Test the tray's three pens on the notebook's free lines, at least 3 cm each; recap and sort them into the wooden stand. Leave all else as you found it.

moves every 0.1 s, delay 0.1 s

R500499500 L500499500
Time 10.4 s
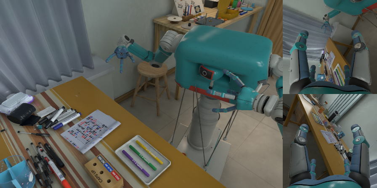C538 R472634498497509400400500503126t500427623i572500623m500572623r428500623e530671569 L572611395438522575576538552126t500573623i573500623m500427623r427500623e650653370

R500496501e501496502 L501496501
R501489501e502487506 L501488501e501489501
R501481501e502478508 L501480502e502480501
R501475501e500474508 L501475501e502475501
R500472501e498473508 L500473500e501473501
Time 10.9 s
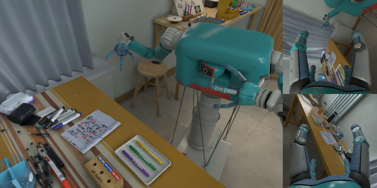C538 R473628498497509400400500503126t500427623i572500623m500572623r428500623e530666572 L572605395438522575576539552126t500573623i573500623m500427623r427500623e650648370

R500474500e499474507 L500475500e501475501
R500479500e501477504 L500478500e502478502
R500482500e502479503 L500482500e503480503
R500486500e504481502 L500487500e503484505
R500494500e503490501 Le502492503
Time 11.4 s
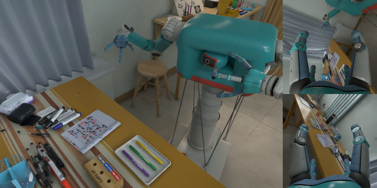C538 R473616498497509400400500503126t500427623i572500623m500572623r428500623e529652575 L572593395438522575577538552126t500573623i573500623m500427623r427500623e651635371

Re502498501 L500499500
hold
hold
hold
B501500499
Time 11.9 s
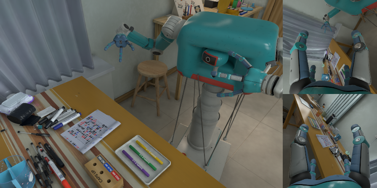C538 R472616498497509400400500503126t500427623i572500623m500572623r428500623e530649575 L572593395438522575576538552126t500573623i573500623m500427623r427500623e651633372

B504500491
B509500476
R500499501 L499499500 B515499460
B521498446
L498499500 B525497438
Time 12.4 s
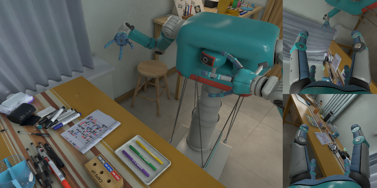C538 R471615505489509401401500511126t500427623i572500623m500572623r428500623e534649577 L562593394444522580580538545126t500573623i573500623m500427623r427500623e642633366

R500499501 B527497434
B529495435
B528494441
B526492450
B522491465
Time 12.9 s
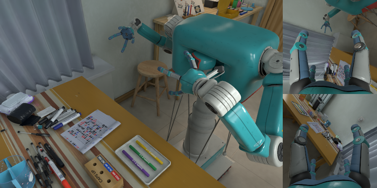C538 R473615530462509408408500538126t500427623i572500623m500572623r428500623e553649581 L529593397469522592590538521126t500573623i573500623m500427623r427500623e599633349

R499499499 B516490480
L501499500 B510488494
R502498499 L503498500 B504488502
hold
R501498501
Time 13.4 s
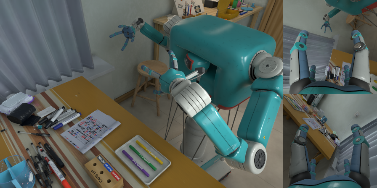C538 R473615533456509411410500544126t500427623i572500623m500572623r428500623e558649579 L519593397475522594591538515126t500573623i573500623m500427623r427500623e581633344

hold
L500499500
hold
hold
R500499495500498500500t500508500i492500500m500492500r508500500 L500500499502499494500t500492500i491500500m500509500r509500500 B500500500
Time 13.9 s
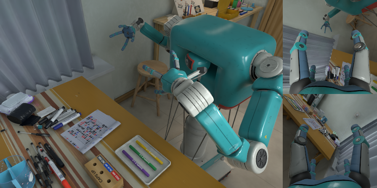C538 R473615534456509411410500544126t500427623i572500623m500572623r428500623e558649579 L519593398475522594591538515126t500573623i573500623m500427623r427500623e582633344

R500500489500497500500t500512500i488500500m500488500r512500500 L499501497506497486500t500488500i488500500m500512500r512500500
R501500486500496500500t500511500i489500500m500489500r511500500 L499502496511495475500t500489500i489500500m500511500r511500500
R500501482501495500500t500509499i490500499m500490499r510500499 L497504493516493464500t500491499i490500499m500510499r510500499
R500501475501493500500t500506500i490500500m500490500r510500500 L496505491520491456500t500494500i489500500m500511500r511500500
R501501469501491500500t500505500i489500500m500489500r511500500 L496505491522490453500t500495500i489500500m500511500r511500500
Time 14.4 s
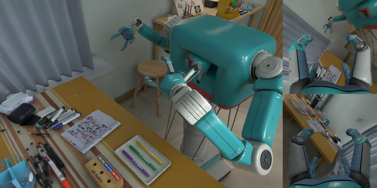C538 R473616526463510408407500538103t500442623i558500623m500558623r442500623e555650579 L518594395475515596596491526103t500559623i558500623m500442623r442500623e585633343

R501502465501490500500t500505500i488500500m500488500r512500500 L496507491525490452500t500495500i488500500m500512500r512500500
R500503464502490499500t500506500i489500500m500489500r511500500 L495508492527489453500t500494500i488500500m500512500r512500500
R501502462502490499500t500508500i489500500m500489500r511500500 L495509492529489455500t500492500i488500500m500512500r512500500
R502502461502489500500t500508500i488500500m500488500r512500500 L495509492531489457500t500491500i488500500m500512500r512500500
R502502460502489500500t500509500i488500500m500488500r512500500 L494510493533489459500t500491500i488500500m500512500r512500500
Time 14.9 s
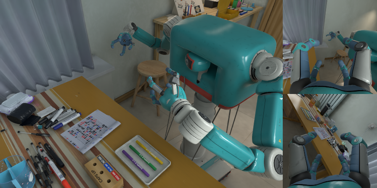C538 R473618506481513403402500519078t500451623i542500623m500542623r458500623e543650579 L515599390461495592545412514077t500549623i541500623m500459623r459500623e597637340

R502501460503490500500t500508500i488500500m500488500r512500500 L494511493534490460500t500492500i488500500m500512500r512500500
R502501461503491500500t500511500i494500500m500494500r506500500 L494511493535490462500t500488500i488500500m500512500r512500500
R502501461503491500500t500512500i494500500m500494500r506500500 L493512494536489463500t500488500i494500500m500506500r506500500
R502501461504491500500t500512500 L492513494536489464500t500488500i494500500m500506500r506500500
R503501461504492500500t500508498i485500496m500485496r515500496 L492514493537490465500t500491500i499500500m500501500r502500500
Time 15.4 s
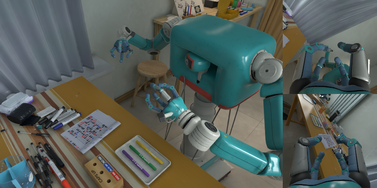C538 R475620484499518402400500501050t500466623i530500624m500530624r470500624e524649576 L510606386433480571477414455047t500533623i527500623m500473623r473500623e612641339

R503501461504492500500t500503500i499500500m500499500r501500500 L493515493538490466500t500492497i485500494m500515494r515500494
R504501461504492500500t500502500 L493516494538489467500t500497500i499500500m500501500r501500500
R504500461505493500500 L492516494538488468500t500493498i491500497m500509497r509500497
R504500462505494501500 L493516493537486468500t500485494i482500491m500518491r518500491
R504500462506494501500i501500500m500501500r499500500 L494516492536484468500t500499500i499500500m500501500r500500501e490459486
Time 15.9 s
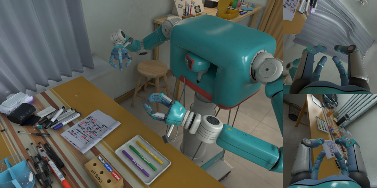C538 R477621462514527405401500486041t500472623i527500623m500527623r473500623e504645567 L506615382410490542459488410028t500523622i518500621m500482621r482500621e620626330

R505500462506494500500 L495517492534482469500t500504502i509500503m500491503r491500503e486467491
R505499461506495500500 L496518494531481469500t500508504e480471494
R505499462507495501500 L496517494529479469500
R505499462507496502500 L497517495526476468500r496500501
R506499462508496502500 L498516495523474468500
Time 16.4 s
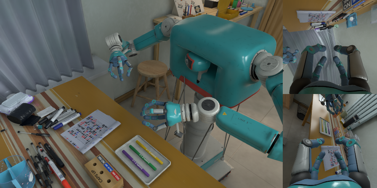C538 R479622441523538411403501476041t500473623i527500623m500527623r473500623e486640550 L503626377405530511508555417033t500523623i523500623m500477623r478500623e611608325

R507499462508497501500 L499516495519472468500
R507499462508498502500 L499516495517471469500
R506499464508498502500 L500515496514469470500e451487515
R506498466508499503500 L501514497510469470500
R506498468508499503500 L502516498507472473500
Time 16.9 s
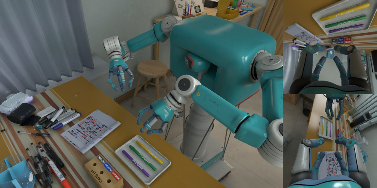C538 R482623422526551418404502471041t500473623i527500623m500527623r473500623e474633528 L503635374434574486571555455034t500524623i523500623m500477623r477500623e588600329

R506498470507500503500 L502519498505476479500
R505499476506500502500 L501524498503483486500
R504499483505500502500 L500525500501490492500
R503498488503500502500 L501520501500496496500
R503498491502501501500 L501513500
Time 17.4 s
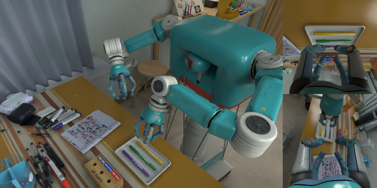C538 R484623407524563426404502471041t500473623i527500623m500527623r473500623e470625511 L504648373472593475596527493034t500524623i524500623m500476623r477500623e573602338

R502498495 L501506500
hold
L500499501
hold
hold
hold
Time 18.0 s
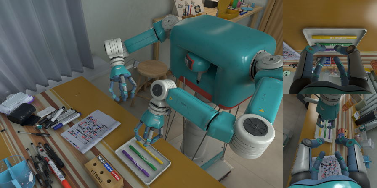C538 R484623405523564426404502472041t500473623i527500623m500527623r473500623e470624508 L504651373473593474596526492034t500524623i524500623m500476623r477500623e573604338

hold
hold
R501497501 L501497501
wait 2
L501498500
hold
L501499501501500500500
L501504501504500496500t500496498i495500498m500505498r506500498
L501510501508500491500t500499500i499500500m500501500r501500500
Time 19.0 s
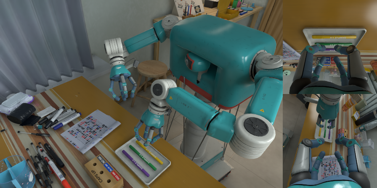C538 R484622405523564426404502472041t500473623i527500623m500527623r473500623e470624508 L504651373473593475596526492034t500524623i524500623m500476623r477500623e573604338

L500519502514500485500t500496499i494500498m500506498r507500498
L500526502517500482500t500492497i488500495m500512495r512500495
L500525501513500486500t500501501i502500501m500498501r498500501
L500519501507500492500t500500501i501500502m500499502r499500502
L501512501503500497500t500500502i502500503m500498503r498500503
